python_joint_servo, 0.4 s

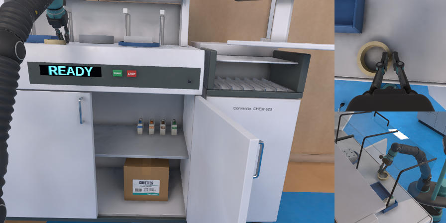R joints -45 23 41 3 79 -4, 522 481 990, 39 47 -79, 76 -65 0, 12. Torso joints 139. Camera 20 -645 1018, 69 66 -29, 70 -72 4
arm.servo_j([-0.787, 0.397, 0.712, 0.053, 1.374, -0.074])
arm.gripper.move(0.012)
torso.move(0.139)

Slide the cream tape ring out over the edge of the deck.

arm.servo_j([-0.789, 0.442, 0.605, 0.046, 1.499, -0.070])
arm.gripper.move(0.000)
